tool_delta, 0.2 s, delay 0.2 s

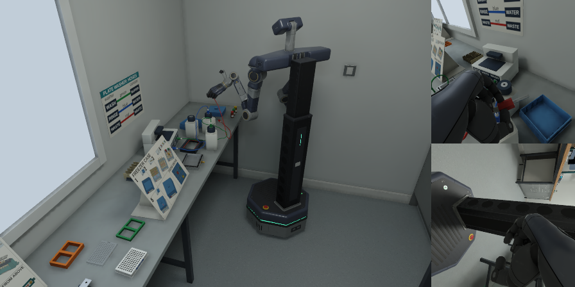R 573 1278 2221, -63 71 -32, 51 6 -86, 13, tips 17 27 106, 17 67 108, 6 43 74, -10 41 66, -22 39 60. L -62 829 2161, -45 85 28, 70 14 70, 3, tips 18 -33 106, 18 -58 107, 6 -45 63, -10 -43 56, -22 -42 50. Base. Camera 1906, -1 49 87, 100 2 0

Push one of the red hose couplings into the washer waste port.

R500500500500500500499t500500500i500500500m500500500r500500500l501500499 L480408487511501490497t501491495i501508497m500499499r500500500l501501501 B500500500
